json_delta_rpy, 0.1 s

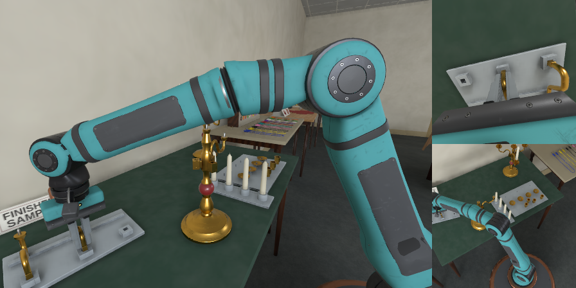R 574 626 49, 0 0 -100, -18 98 0, 10. Base. Camera 67 605 411, 77 -58 -28, -60 -80 1

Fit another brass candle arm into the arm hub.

{"arm": {"position": {"x": 0.0, "y": 0.6, "z": 12.2}, "grip": 0.00}}
